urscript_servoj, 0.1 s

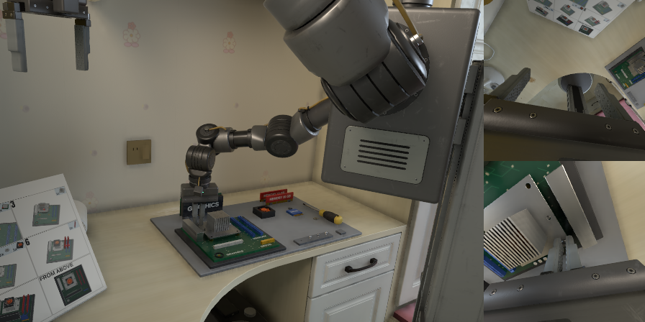R joints 48 14 -34 46 -83 -57 147, 585 -235 813, 0 0 -100, 76 64 0, 8. L joints 138 25 -133 84 -78 44 137, 556 310 1306, 0 0 -100, 0 -100 0, 110. Torso joints 850. Base. Camera 9 787 1351, 38 -88 -27, -91 -41 7
servoj([0.8411, 0.2403, -0.5892, 0.7992, -1.4422, -0.9898, 2.5573]) # right
rq_move(237) # right
servoj([2.4155, 0.4367, -2.3265, 1.4679, -1.3543, 0.7720, 2.3916]) # left
rq_move(0) # left
set_torso([0.850])
set_base([0.000, 0.000, 0.0000])

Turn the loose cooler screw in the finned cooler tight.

servoj([0.8407, 0.2405, -0.5896, 0.8045, -1.4496, -0.9902, 2.5572]) # right
rq_move(203) # right
servoj([2.4170, 0.4384, -2.3251, 1.4715, -1.3545, 0.7709, 2.3938]) # left
